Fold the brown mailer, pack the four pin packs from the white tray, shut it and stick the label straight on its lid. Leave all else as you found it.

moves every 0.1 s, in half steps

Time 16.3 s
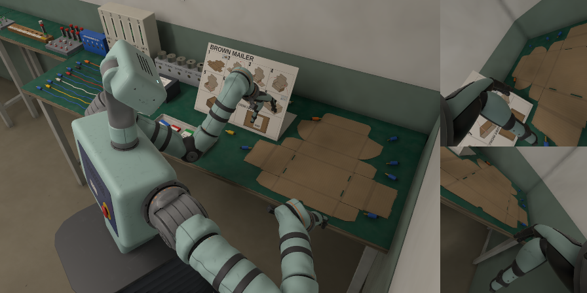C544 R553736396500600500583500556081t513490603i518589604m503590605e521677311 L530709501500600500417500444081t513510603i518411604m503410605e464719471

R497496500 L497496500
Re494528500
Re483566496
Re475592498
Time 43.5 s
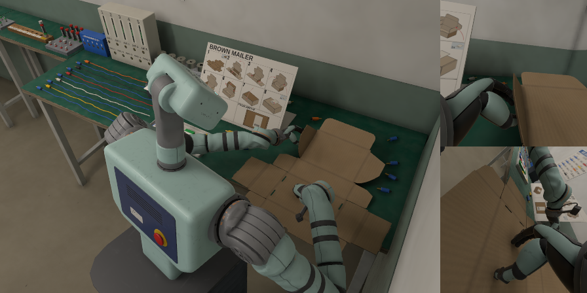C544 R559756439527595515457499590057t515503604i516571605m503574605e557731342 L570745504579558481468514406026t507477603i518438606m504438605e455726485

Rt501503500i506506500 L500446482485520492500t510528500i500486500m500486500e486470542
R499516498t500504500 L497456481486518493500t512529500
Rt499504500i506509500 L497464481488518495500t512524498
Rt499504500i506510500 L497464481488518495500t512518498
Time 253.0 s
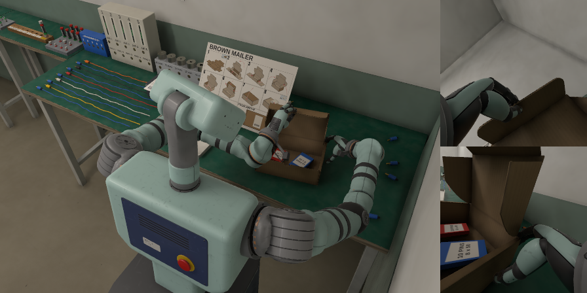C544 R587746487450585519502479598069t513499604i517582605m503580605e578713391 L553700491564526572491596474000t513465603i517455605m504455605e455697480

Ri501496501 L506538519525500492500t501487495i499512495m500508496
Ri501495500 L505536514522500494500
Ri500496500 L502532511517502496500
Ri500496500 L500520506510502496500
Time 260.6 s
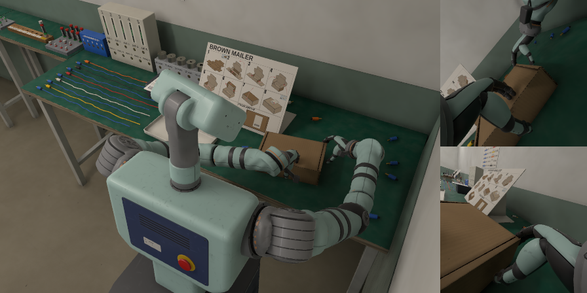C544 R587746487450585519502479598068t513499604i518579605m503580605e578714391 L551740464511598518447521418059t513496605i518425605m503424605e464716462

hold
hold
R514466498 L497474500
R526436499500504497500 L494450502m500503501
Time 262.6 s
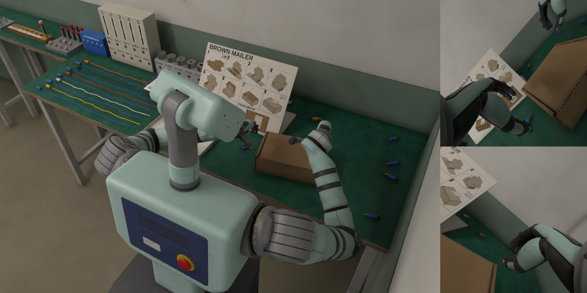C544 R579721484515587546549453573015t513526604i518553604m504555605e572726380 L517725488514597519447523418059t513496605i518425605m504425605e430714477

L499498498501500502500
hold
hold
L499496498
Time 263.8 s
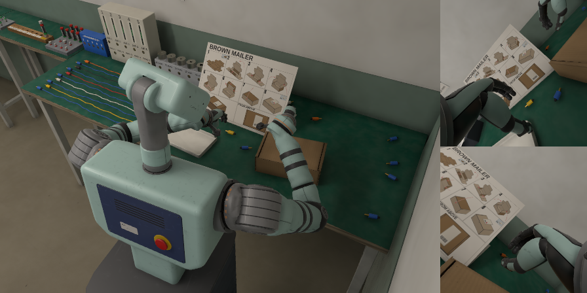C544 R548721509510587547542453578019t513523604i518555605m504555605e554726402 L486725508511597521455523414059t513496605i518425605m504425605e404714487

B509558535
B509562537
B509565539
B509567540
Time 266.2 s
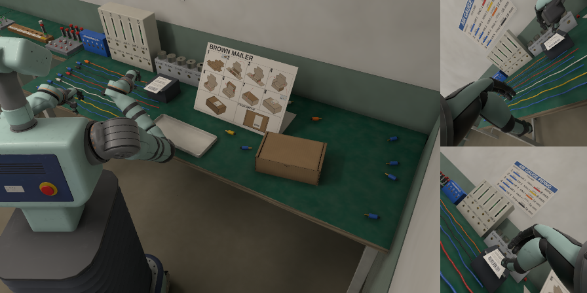C544 R401718575511581558524441578019t513523604i518555605m504555605e438730482 L345723548503597525491525404059t513496605i518425605m504425605e275714498

R481486490516530488500e448504508 L487488485503502500500
R479484491516530488500e457496514 L485488486503502500500
R478484490516530488500e460490519 L485488486
R482488492515530490500e459492514 L485488486502502499500
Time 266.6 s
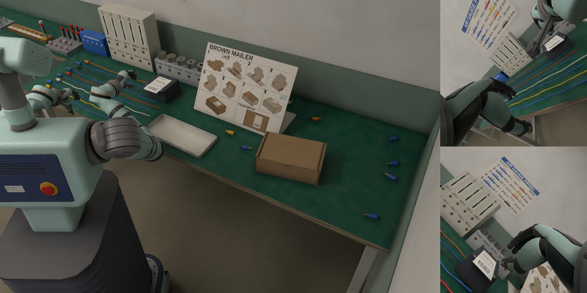C544 R398715573532572562534430563019t513523604i518555605m504555605e428730484 L342721545504596527490527404059t513496605i518425605m504425605e271713496

R488490495515526490500e458494510 L485488486503502500500
R493494495509516492500e473496505 L494492490
Re491496502
hold
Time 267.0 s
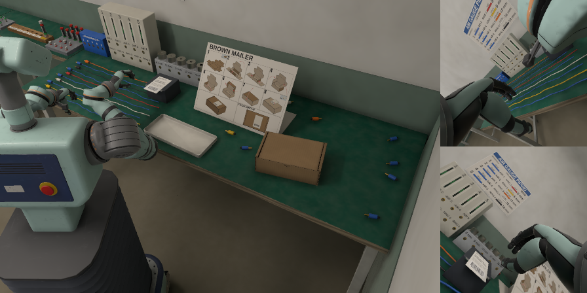C544 R396714573541567562537425555019t513523604i518555605m504555605e422729485 L340720544504596528489528405059t513496605i518425605m504425605e268713495

hold
hold
L500496497
R504520502504500499500t500502500
R511558506509500495500t500506499i500497500m500498500
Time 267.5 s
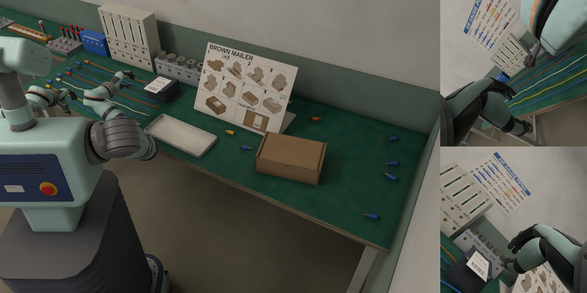C544 R397716573542566563537425555019t513523604i518555605m504555605e423730485 L340720544504596528489528405059t513496605i518425605m504425605e268713495

R517580514512498492500t500502500i499500500m500499500
R522584526513498491500t500499500i500500501e523502499
R529574539512500492500i500501500m500501500e515490514
R536558553509500495500e507480526
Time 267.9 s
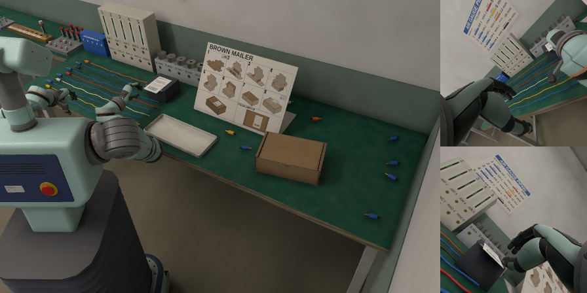C544 R402734579546557569531418547017t513525604i518555605m504554605e427730484 L341720544504596528489528405059t513496605i518425605m504425605e268713495

R539538557506498498500e502474530
R536518551e499472530
R530504540
R522498528
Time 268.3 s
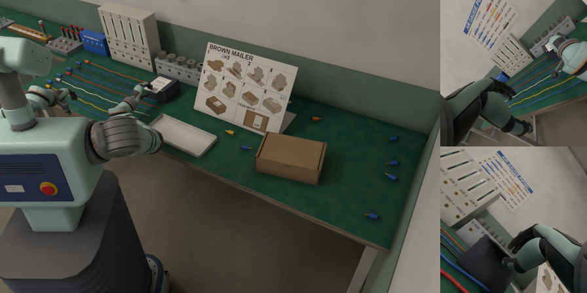C544 R409740591546554570530416545018t513524604i518555605m504555605e427725490 L341720544504596528489528405059t513496605i518425605m504425605e268713495

R512496516
R504494505
R502496499
hold
R500496497t500504500i500496500m500495500
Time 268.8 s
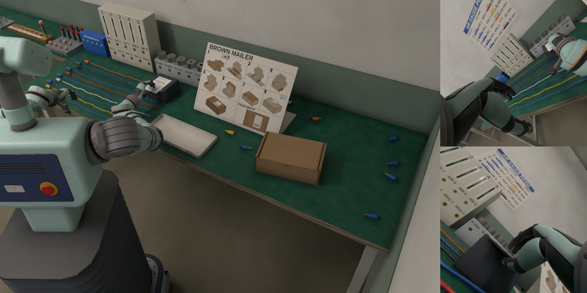C544 R411740594546554570530416545018t513524604i518555605m504555605e427723491 L341720544504596528489528405059t513496605i518425605m504425605e268713495

hold
Rt500504500i500496500m500495500
Rt500504500i500496500m500495500
Rt500504500i500496500m500495500
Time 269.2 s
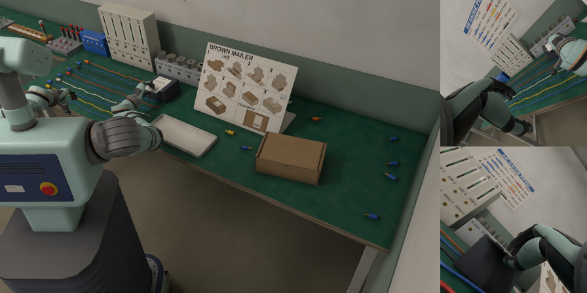C544 R411740594546554570530416545008t513529604i518550605m504549605e427723491 L341720544504596528489528405059t513496605i518425605m504425605e268713495

Rt500504500i500496500m500495500
Rt500504500i500496500m500495500
Rt500504500i500495500m500500499
Ri500495500m500500499
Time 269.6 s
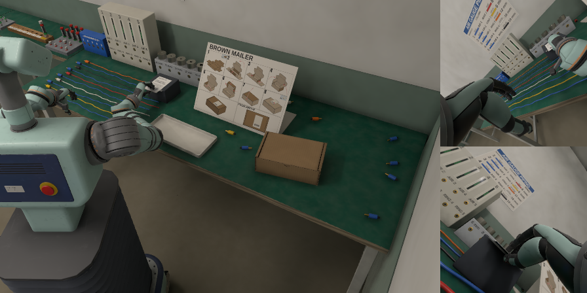C544 R411740593546554570530416545002t513531605i518546606m503546606e427723491 L341720544504596528489528405059t513496605i518425605m504425605e268713495

Rt502515494i499492496m500493496
Rt504528485i498483490m501488494
Rt506536477i498476484m501485492
Rt505532479m501484492
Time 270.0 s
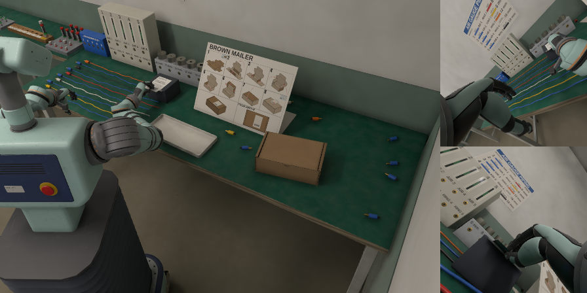C544 R411740593546554571530416545000t514536603i519544605m505546605e427723492 L341720543504596528489528405059t513496605i518425605m504425605e268713495

Rt504531480i497477486
R499496496
R498486491
R491472484m502484491
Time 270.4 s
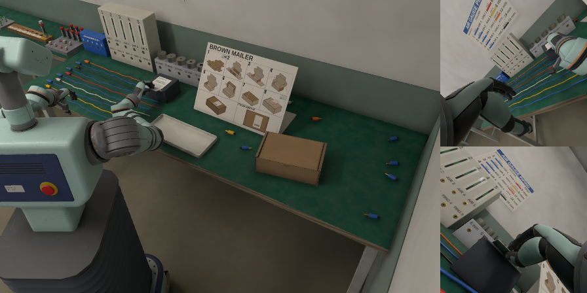C544 R411739594546554570530416545000t513537603i518544604m503545606e428723491 L341721544504596527489528405059t513496605i518425605m504425605e268713495

R482456470
R477440459
R469432450
R463426442e498512489
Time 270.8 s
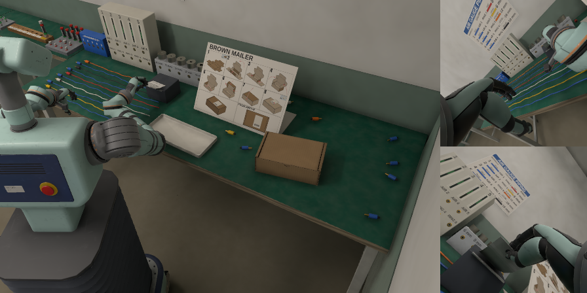C544 R405727585545555570530416546000t513538603i518544604m503544605e429727488 L341720543504596528489528405059t513496605i518425605m504425605e268713495

R462424438t505529482i498477486e492510491
R471438451
R487470476
hold
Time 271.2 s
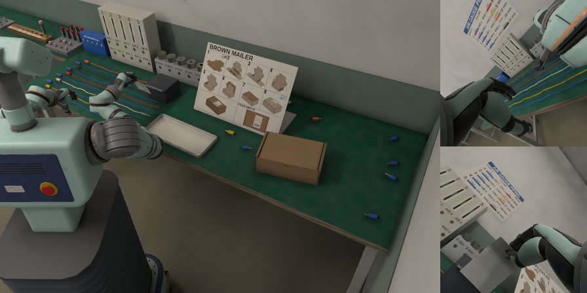C544 R399715576545555570530416546000t513538603i518544604m503544605e428729486 L340720544504596528489528405059t513496605i518425605m504425605e268713495

hold
hold
hold
R497486497500488500500
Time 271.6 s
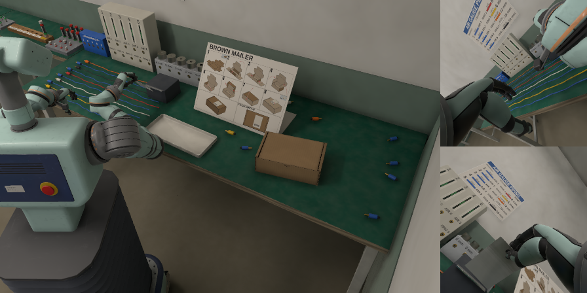C544 R399716576546554570530416546000t513538603i518544604m503544605e428729486 L341720544504596528489528405059t513496605i518425605m504425605e268713495

R495476497497476500500
R495474497497472500500
R497474497497472500500
R497474497497472500500
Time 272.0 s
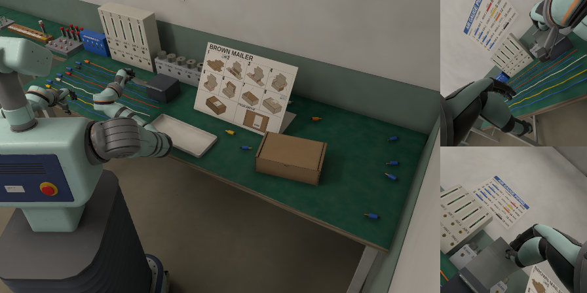C544 R398711576532556577520417552000t513538603i518544604m503544605e437727486 L341720544504596528489528405059t513496605i518425605m504425605e268713495

R495476497500474500500e548478506
R497484497500484500500
Rt504528482i498476485
R499496498500498500500
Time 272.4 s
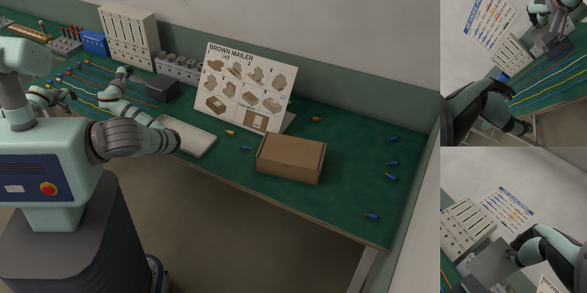C544 R397708576522556580513418555000t513538603i518544604m503544605e443724487 L341720544504596528489528405059t513496605i518425605m504425605e268713495

hold
hold
B499494493
B498484482
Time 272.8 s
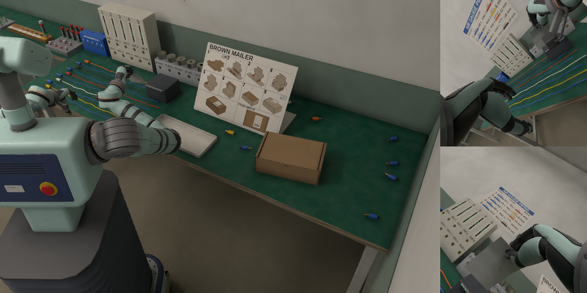C544 R398708575522556579513417555000t513538603i518544604m503544605e445724486 L342720544505596527488528405059t513496605i518425605m504425605e270713495

R510498496 B497474470
B496464458
B495455448
B493448439
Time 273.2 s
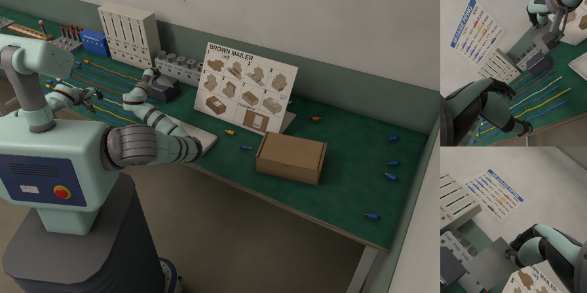C544 R432708567532557576520418553000t513538603i518544604m503544605e468724472 L373720543508596527476528407059t513496605i518425605m504425605e295713504

B491443432
B491439428
B491436426
B490437427
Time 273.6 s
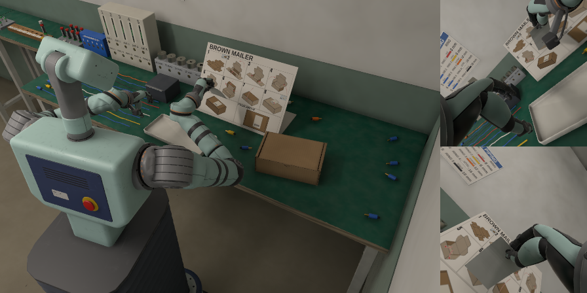C544 R488708542548556567531417547000t513538603i518544604m503544605e502724442 L425720531513596524457528414059t513496605i518425605m504425605e340713510

Rt504527483 B491439429
B492443433
B493449440
B494457450
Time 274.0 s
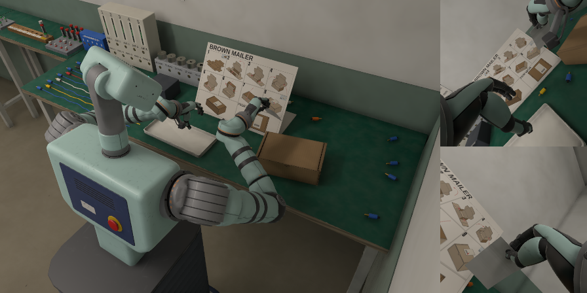C544 R531708511559557558539418541000t513537603i518544604m503543605e528724407 L467720512517596522442528424059t513496605i518425605m504425605e383713507

B495466461
B497476472
B499487484
hold
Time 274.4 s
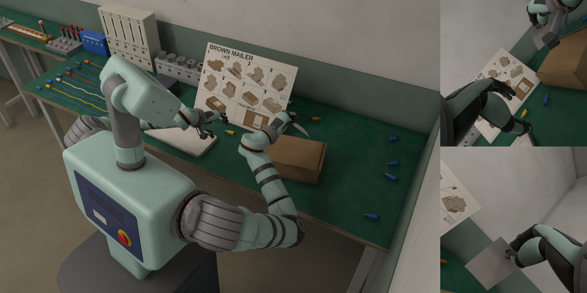C544 R554708488565556551544417536000t513537603i518544604m503543605e536724390 L489720497520596520433528431059t513496605i518425605m504425605e401713502

hold
hold
hold
hold
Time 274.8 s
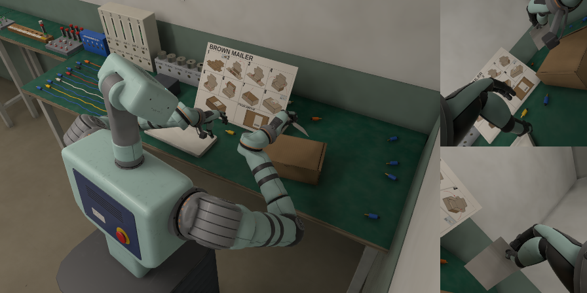C544 R553708489565556550543417536000t513537603i518544604m503543605e536724390 L489720498520596519433528431059t513496605i518425605m504425605e402713502

hold
hold
hold
R497498497500494500500 L512494505493500495500t500499500i500503500m500502500
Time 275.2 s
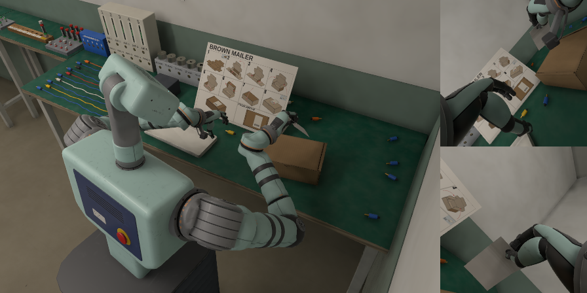C544 R553708489565556550543417536000t513537603i518544604m503543605e536724390 L489720497520596519433528431059t513496605i518425605m504425605e402713502

R499500493500490500500 L530492511488500489500t500496500i500506500m500505500
R503502492502488499500t503527484i498476484m502485490 L536492511488500489500i500506500
R503502492503486500500 L536492511488500489500t500496500i500506500m500505500
R499500493501486502500 L535492512487500488500t500496500i500505500m500505500
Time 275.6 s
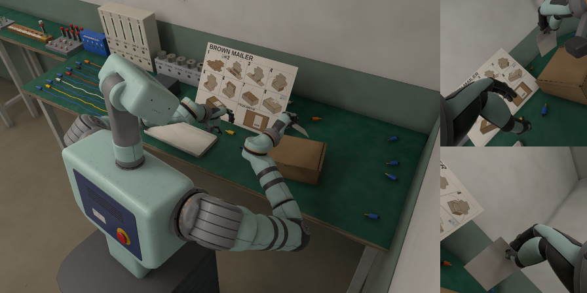C544 R553709488560556557540417539000t513537603i518544604m503543605e540723385 L497719500527596510435526428049t513493605i518431605m504430605e405712503

R499500493500488500500 L535492512487500488500t500496500i500505500m500505500
R499500493500488500500 L535492512487500488500t500496500i500505500m500505500
R499500493500486500500 L533494511487502488500t500496500i500505500m500505500
R501500492502486499500 L533494511487502488500t500496500i500505500m500505500
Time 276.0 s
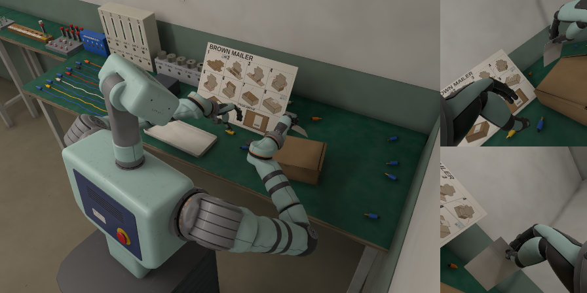C544 R553709487554556562536417543000t513537603i518544604m503543605e544721380 L505718503535594499437523426039t513488605i518438605m504436605e408712502

R501502492503488500500 L535492512487500488500t500496500i500504500m500505500
R502502493501488502500 L535492512487500488500t500495500i500504500m500505500
R500500494500488500500e521480482 L532494512487500488500t500495500i500504500m500505500
R500500494500486500500 L532494512487500488500t500495500i500504500m500505500
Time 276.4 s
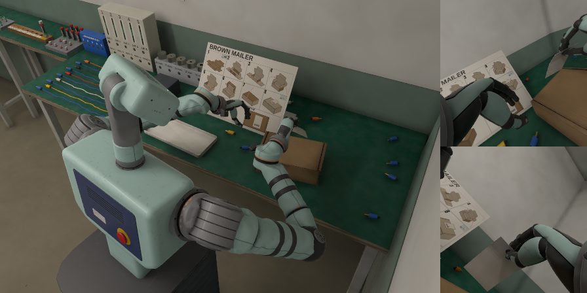C544 R553710486548555568532417545000t513537603i518544604m503543605e548718375 L513718505543590489439520424028t513483605i518443605m504443605e411712502

R500500494500486500500 L535492512487500488500t500495500i500504500m500505500
R501500492502488499500 L535492512487500488500t500495500i500504500m500505500
R499500493502488499500 L533494511487500488500t499494500i500504500m500505500
R499502493500486500500 L533494511487500488500t499494500i500505500m500505500
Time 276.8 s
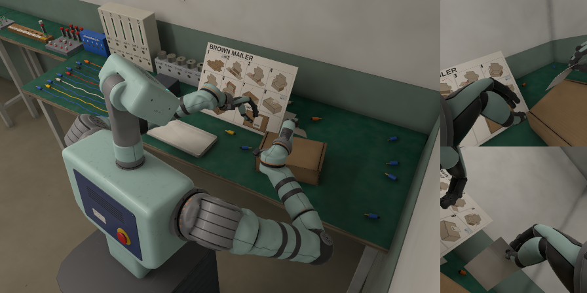C544 R553711485542555573527416548000t513537603i518544604m503543605e551715371 L522717508550584480440517422016t513477605i518448605m504449606e416712500

R500500494500486500500 L532492512487500488500t500494500i500505500
R500500494501488502500 L525494510487500488500t500494500
R499498496501488502500 L514496507488500489500t500495498i500503499m500502499
L507496502493498492500t501488496i500507497m500504498
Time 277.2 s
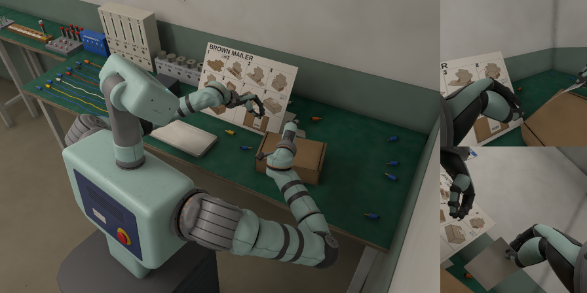C544 R553712484534555577523416550000t513537603i518544604m503543605e553712367 L528716510557577471441514420005t513470604i518453605m504452605e419712499

Lt500499500i500499500m499500500
Li500498501
L496498498m500498501
R500500500
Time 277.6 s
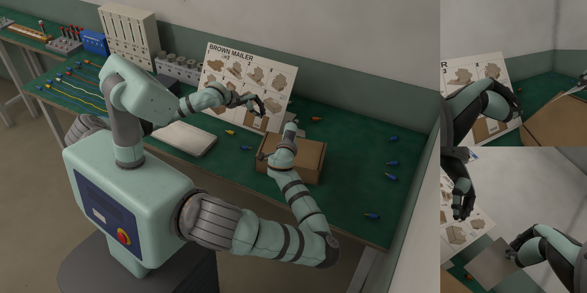C544 R553712484533555577522416550000t513537603i518544604m503543605e553712367 L528716510558576471442514420003t513468604i518453605m503453605e419713499

R504516507502498499500
R508532512
R504532507500498500500e492512507
R497524497
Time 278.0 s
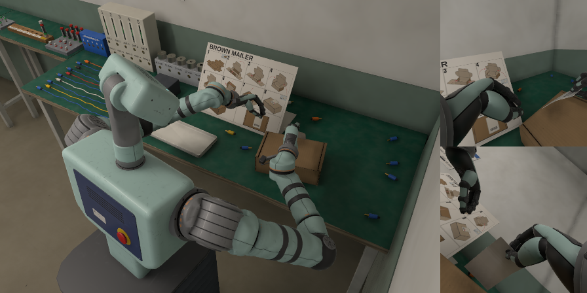C544 R555718486532554578521416550000t513537603i518544604m503543605e551714368 L528716510558576471442514420003t513469604i518453605m504452605e419713499

R495518488
R493514482t503526485i498475484
R492514478
R492516478
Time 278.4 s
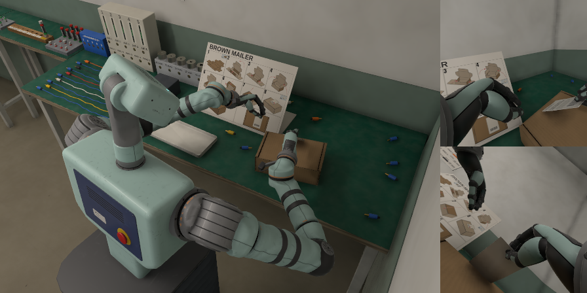C544 R553722483532554578521416550000t513537603i518543604m503543605e550717364 L528716510558576471442514420003t513469604i518453605m504452605e419713499

R491518481
R491518484
R493522485
R494524487e491510492
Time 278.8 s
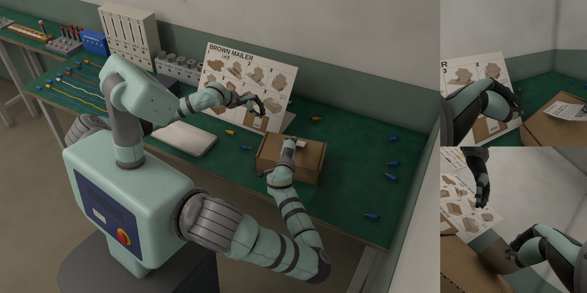C544 R552727479532554578521416550000t513537603i517543604m503543605e547720361 L528716510558576471442514420003t513469604i518453605m504452605e419713499

R494524490e492508494
R495524491
R495522491
R496516493
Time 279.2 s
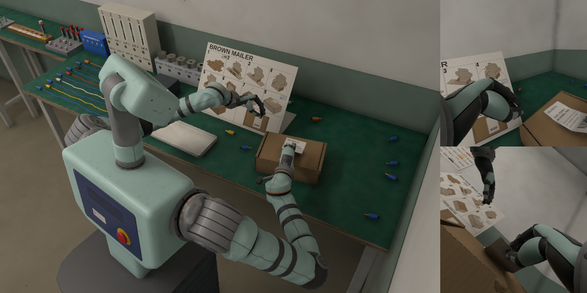C544 R551733477532554578521416550000t512537603i517543604m503543605e545722359 L528716510558576471442514420003t513469604i518453605m504452605e419713499

R498508494
hold
hold
hold
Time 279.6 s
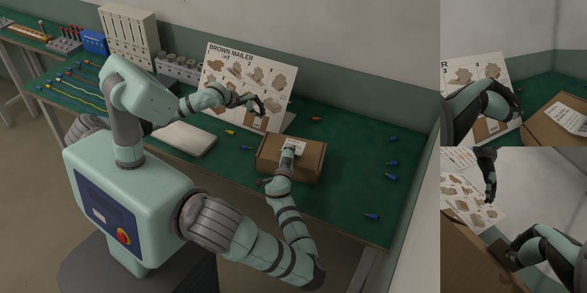C544 R551735477532554578521416550000t513537603i517543604m503543605e544723358 L528716510558576471442514420003t513469604i518453605m504452605e419713499

R499496498500496500500 L499496498
R500496497500494500500
R500498497500492500500
R500498497500492500500
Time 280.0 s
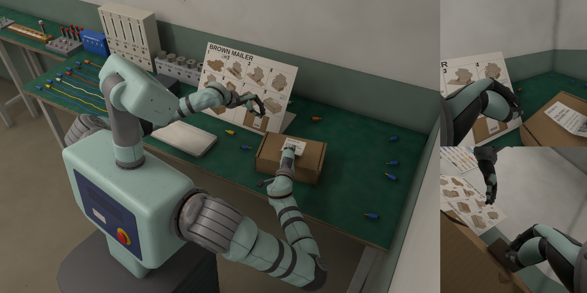C544 R551735477529554579519416551000t513537603i517543604m503543605e545722358 L528716510558576471442514420003t513469604i518453605m504452605e419713499

hold
R499496498500498500500
hold
hold
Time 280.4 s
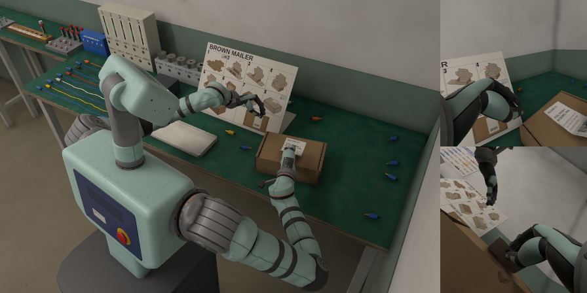C544 R551735477527554579518416551000t513537603i517544604m503543605e545722357 L528716510558576471442514420003t513469604i518453605m504452605e419713499

R497496497500504500500 L534516478
R496496498500508500500 L570536458
R499498498500508500500 L584542450e572502464
R497496497500506500500 L584542450
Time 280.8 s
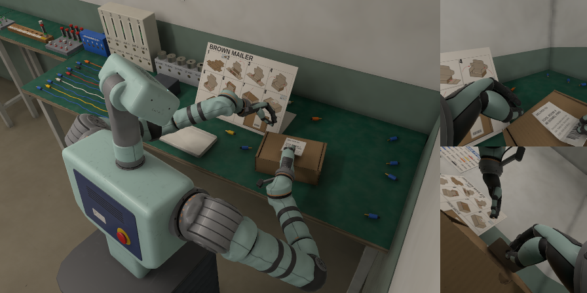C544 R551735477530554578520416551000t513537603i517543604m503543605e544723358 L538721505558576471442514420004t513469604i518453605m504452605e430713493

R496496498500504500500 L580546454
L575548458
R499496498 L553542470
L530534482
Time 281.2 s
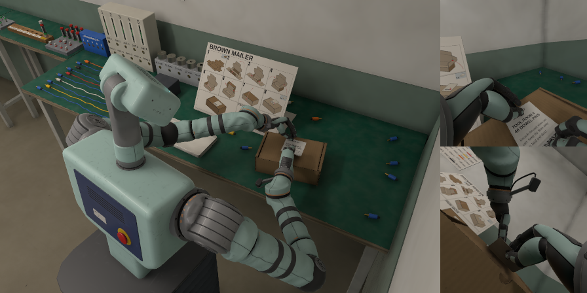C544 R551735477532554578521416550000t513537603i517543604m503543605e544724358 L557733495558576471442513420004t513469604i518453605m504452605e443712484

L511526491
Rt501521489i499480488m502489493 L500516497
Rt500507497i499493497m501496498 L497508500
Rt501500500i500501500m501500500
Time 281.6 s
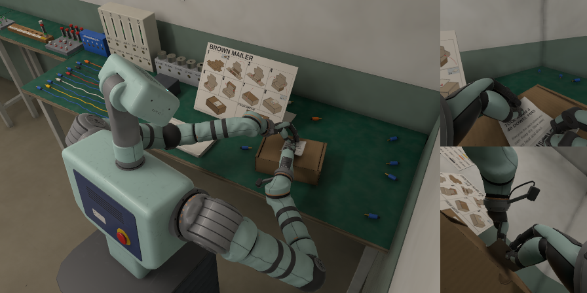C544 R551734477532554578521416550000t512536603i517543604m502543605e544723358 L559737494559576471442514420003t513469604i518453605m504453605e445713482

Rt501499500i501502500m501501500 L497506500
Rt501499500i501502500m500502500
Rt500498500i500502500m500502499
Rt500494500i500506500m500507499
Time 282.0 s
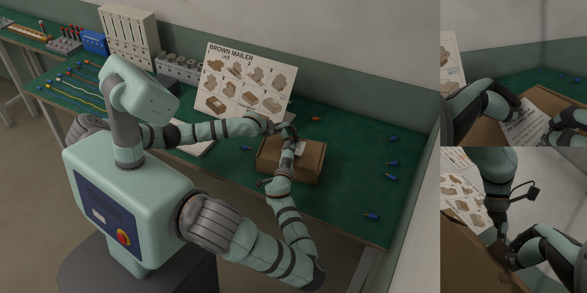C544 R551735477532554578521416550000t513534603i518546604m503546605e544723358 L559737494559576471442515420003t513469604i518453605m504453604e445713482

Rt500492501m500507500 Lm499499502
Rt500491501i500504501
Rt500492501i500502501m501502501
Ri500501501
